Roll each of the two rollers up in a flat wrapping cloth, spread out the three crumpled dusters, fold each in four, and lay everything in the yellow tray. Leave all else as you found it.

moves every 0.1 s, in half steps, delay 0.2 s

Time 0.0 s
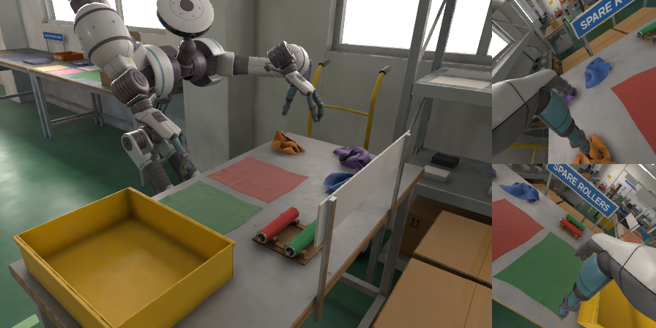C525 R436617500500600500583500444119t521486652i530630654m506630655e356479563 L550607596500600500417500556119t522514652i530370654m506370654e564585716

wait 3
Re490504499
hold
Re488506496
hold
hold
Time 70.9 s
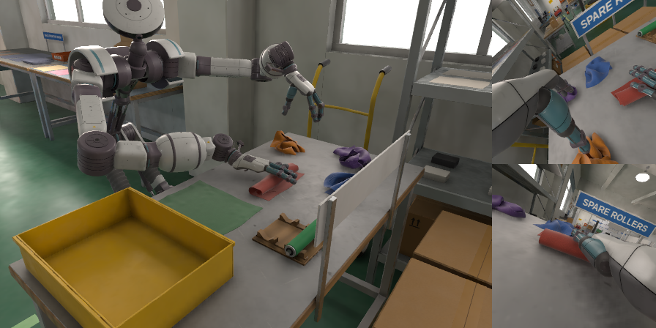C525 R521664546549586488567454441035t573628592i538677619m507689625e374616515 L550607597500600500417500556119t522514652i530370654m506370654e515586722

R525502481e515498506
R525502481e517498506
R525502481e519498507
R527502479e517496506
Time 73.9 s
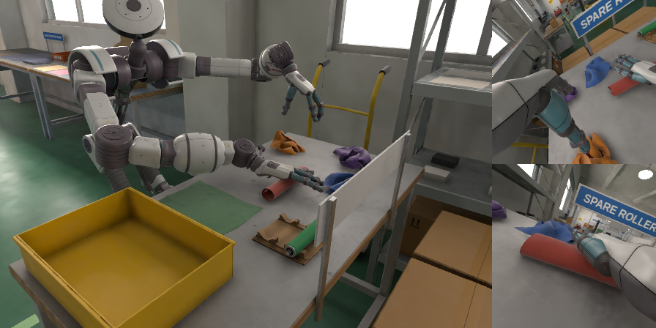C525 R541664531549586489567454441035t572628591i538677619m507689626e386613519 L550607597500600500417500556119t522514652i530370654m506370654e515586722

R498456502499502504500t496501500e503468490
R494436503501500510500t500500501e506448487
R490430503503498519500e510432485
R486434502506498527500t503499500e514422488
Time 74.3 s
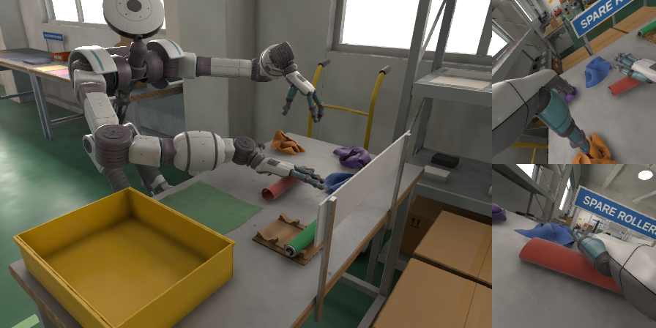C525 R541661531549587488567454441034t570629591i538677619m507689626e386610518 L550607597500600500417500556119t522514652i530370654m506370654e515586722

R484438502510498532500e521422493
R485440504510498534500t501500500e524426499
R483444504509498536500e526428504
R485444504508498533500e527432508
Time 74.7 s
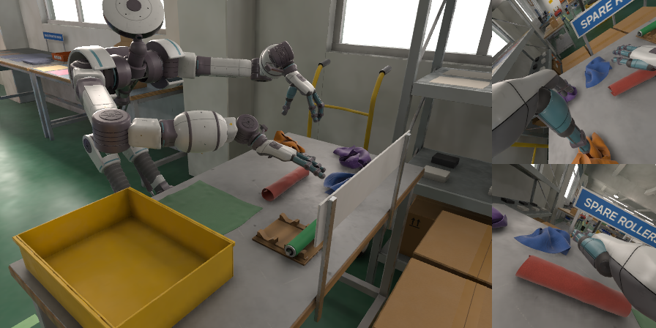C525 R537646532533594492574469440035t572628592i538677619m507689626e389595516 L550607597500600500417500556119t522514652i530370654m506370654e515586722

R486450502508498529500
R488456502507498525500t500499500
R492470501505498519500t501500500
R496478501502500512500t499500500
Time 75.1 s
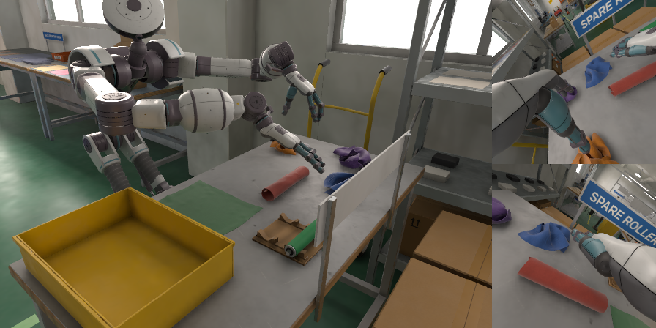C525 R533635533511599498580490440035t573628592i538677619m507689626e394582517 L550607597500600500417500556119t522514652i530370654m506370654e515586722

R498490502501500506500
hold
hold
hold
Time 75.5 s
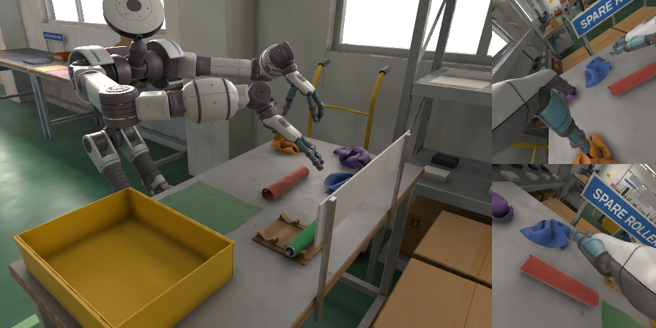C525 R531631534501600500581500441035t572628592i538677619m507689626e397578519 L550607597500600500417500556119t522514652i530370654m506370654e515586722

Rt501500500
hold
Rt513491505i499494507m500497503
Rt527461524i496482518m499484514
Rt516425546i494465528m499467523
Rt475399554i494464524m499460520
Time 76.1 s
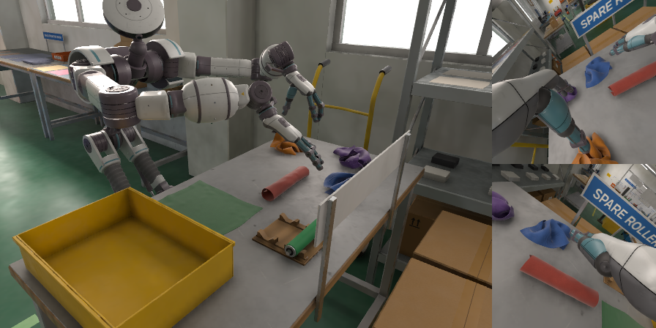C525 R531631534501600500581500441037t580622595i537673624m507687628e397578519 L550607597500600500417500556119t522514652i530370654m506370654e515586722

Rt430399536i496476514m500461514
Rt438435515i498486506m500475506
Rt460468499m500487503
Rt483487496i500497501
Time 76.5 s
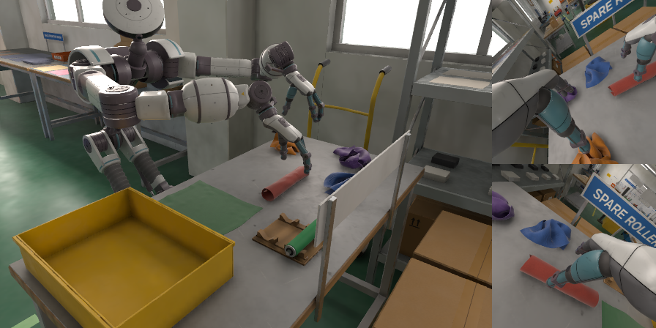C525 R531631534501600500581500441109t549507656i530636651m506638653e397578519 L550607597500600500417500556119t522514652i530370654m506370654e515586722

Rt492499499i500498500m500497500
R500502498t496506500i500496500m500494500
R500504498t499510501i500494500m500491500
R500506498t500510500i500495499m500490500
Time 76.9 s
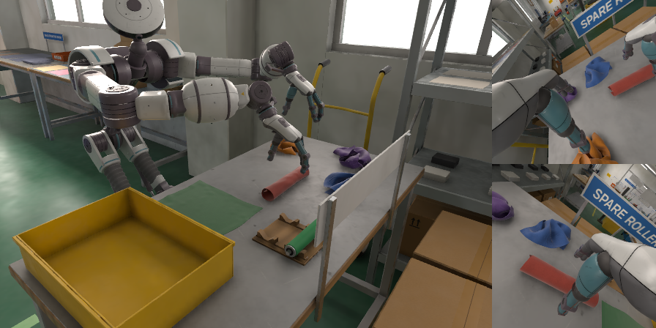C525 R531631533501600500581500441116t522490653i529624655m506629655e397578519 L550607597500600500417500556119t522514652i530370654m506370654e515586722

R500508498t500510500i501495498m500490500
R500508498t500510500i501494499m500490500
R502508498t500505500i500492500m500489500
R502508500t500505500i500495500m500495500
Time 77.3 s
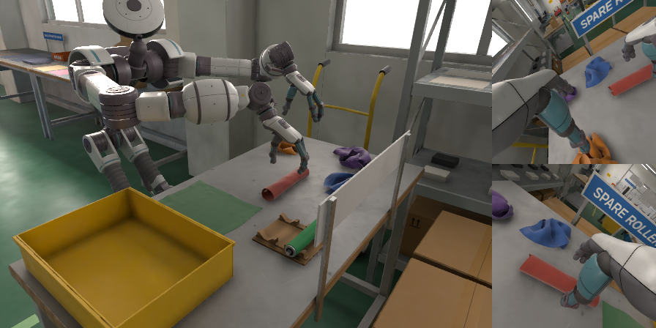C525 R531632533501600500581500441095t522502653i530616655m506618655e397579519 L550607597500600500417500556119t522514652i530370654m506370654e515586722

R502510500500502502500i500495500m500495500
R500510498t500499500i500501500m500499500
R500510498t500506500i500496500m500497500
R500508498t500501500i500499500m500499500
